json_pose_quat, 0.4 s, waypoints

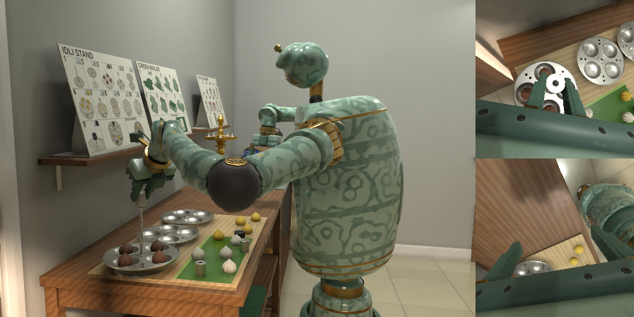R 304 -463 194, 6 17 -98, -96 27 -1, 110. L 528 242 209, 52 -38 -77, -59 -81 1, 25. Base. Camera 73 1203 448, 20 -97 -14, -98 -20 1
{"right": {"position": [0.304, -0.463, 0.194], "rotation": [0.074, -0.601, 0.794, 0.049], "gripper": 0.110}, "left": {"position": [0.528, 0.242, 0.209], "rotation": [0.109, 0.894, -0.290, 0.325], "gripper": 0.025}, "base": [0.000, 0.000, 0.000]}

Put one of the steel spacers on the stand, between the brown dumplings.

{"right": {"position": [0.342, -0.401, 0.177], "rotation": [0.082, -0.617, 0.781, 0.041]}, "left": {"position": [0.527, 0.242, 0.142], "gripper": 0.000}}
